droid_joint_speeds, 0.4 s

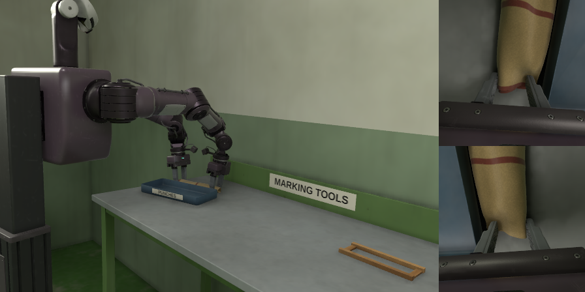R joints 91 4 -131 37 -60 39 39, 644 -134 897, -5 13 -99, 100 6 -4, 45. L joints 92 -2 -132 40 -55 39 56, 635 59 898, -3 -14 -99, -100 -5 4, 45. Torso joints 775. Base. Camera -598 -1065 1326, 79 59 -15, 60 -80 3

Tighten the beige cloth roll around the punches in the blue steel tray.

[0.01, 0.03, 0.03, 0.05, 0.00, -0.04, 0.01, 0.68, 0.00, 0.00, 0.00, 0.00, 0.00, 0.01, 0.00, 0.68, 0.000, 0.000, 0.000, 0.000]
